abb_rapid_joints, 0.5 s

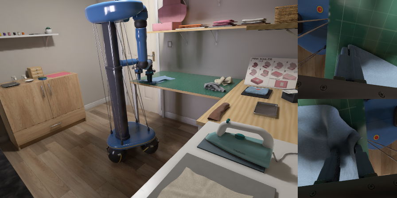R joints -30 -7 97 1 -93 -60, 337 -60 827, -5 0 -100, -100 0 5, 32. L joints -21 -11 101 1 -94 -69, 337 115 832, -6 0 -100, 100 0 -6, 2. Torso joints 787. Base. Camera -1194 -1401 1380, 70 62 -36, 65 -76 -6
T_ROB_R: MoveAbsJ [-30.2,-7.1,97.4,1.3,-92.7,-59.9], vmax, fine, tool0;
T_ROB_R: g_MoveTo 31.9;
T_ROB_L: MoveAbsJ [-20.6,-10.6,101.4,1.1,-93.8,-69.2], vmax, fine, tool0;
T_ROB_L: g_MoveTo 1.9;
Set_torso [786.5];
Set_base [0.0,0.0,0.0];

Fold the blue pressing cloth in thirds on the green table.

T_ROB_R: MoveAbsJ [-25.3,-10.2,106.6,0.0,-96.6,-64.9], vmax, fine, tool0;
T_ROB_L: MoveAbsJ [-20.6,-10.5,101.3,1.1,-93.9,-69.2], vmax, fine, tool0;
T_ROB_L: g_MoveTo 1.6;
Set_base [0.1,0.1,0.0];
